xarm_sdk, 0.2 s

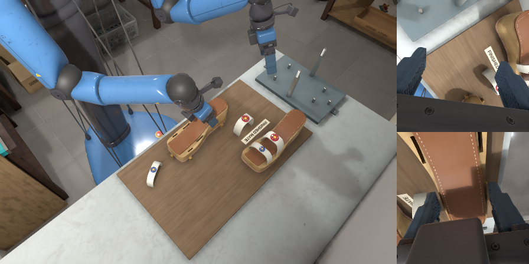R 452 48 83, 7 39 -92, -98 19 0, 68. L 532 279 191, 34 5 -94, 60 -78 18, 94. Camera 725 -377 809, -30 43 -85, 81 58 1
right.set_servo_cartesian([451.8, 47.7, 82.7, 179.9, 23.7, -100.9])
right.set_gripper_position(618)
left.set_servo_cartesian([531.9, 279.2, 190.8, 169.3, -17.0, 40.8])
left.set_gripper_position(850)

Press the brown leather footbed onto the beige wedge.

right.set_servo_cartesian([451.8, 47.8, 82.9, 180.0, 23.4, -100.9])
left.set_servo_cartesian([531.5, 279.1, 190.8, 169.3, -17.0, 40.8])
